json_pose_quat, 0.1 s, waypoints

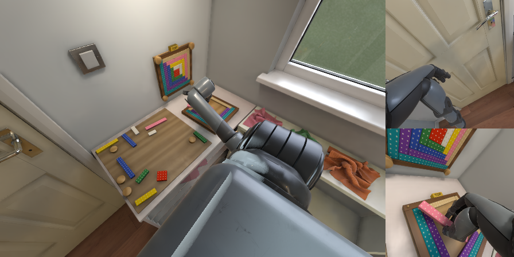R 458 -573 78, -1 2 -100, 49 -87 -2, 17, tips 16 29 123, 25 63 124, 6 63 124, -13 42 57. L 495 472 236, 0 0 -100, -100 0 0, 96, tips 17 13 122, 29 -106 123, 6 -107 125, -18 -107 121. Base. Head -50 51. Camera 99 -58 639, 40 -49 -78, -77 -64 0
{"right": {"position": [0.458, -0.573, 0.078], "rotation": [0.009, -0.967, -0.255, 0.001], "gripper": 0.017, "thumb": [0.016, 0.029, 0.123], "index": [0.025, 0.063, 0.124], "middle": [0.006, 0.063, 0.124], "ring": [-0.013, 0.042, 0.057]}, "left": {"position": [0.495, 0.472, 0.236], "rotation": [0.000, 0.707, -0.707, 0.000], "gripper": 0.096, "thumb": [0.017, 0.013, 0.122], "index": [0.029, -0.106, 0.123], "middle": [0.006, -0.107, 0.125], "ring": [-0.018, -0.107, 0.121]}, "base": [0.000, 0.000, 0.000], "head": [-0.878, 0.888]}

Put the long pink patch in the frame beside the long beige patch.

{"right": {"position": [0.441, -0.642, 0.075], "rotation": [0.005, -0.995, -0.102, 0.003], "gripper": 0.003, "thumb": [0.018, 0.040, 0.121], "index": [0.025, 0.058, 0.123], "middle": [0.006, 0.058, 0.122], "ring": [-0.013, 0.041, 0.058]}, "head": [-0.876, 0.888]}
